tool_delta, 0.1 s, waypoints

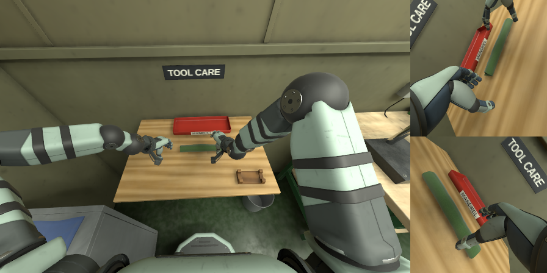R 54 560 416, -9 96 26, -34 -28 90, 81, tips 20 -4 105, 18 90 104, 4 91 105, -11 93 101. L -178 534 352, 0 100 1, -43 1 -90, 52, tips 13 -7 104, 18 -71 105, 3 -72 105, -11 -72 102. Base. Camera 626, 0 77 64, 100 0 0

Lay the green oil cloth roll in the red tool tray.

R500500500t494494498i500499500m500498500r500497501 L500500500500500500501t500501499i500500501m500500500r500500500 B500500500
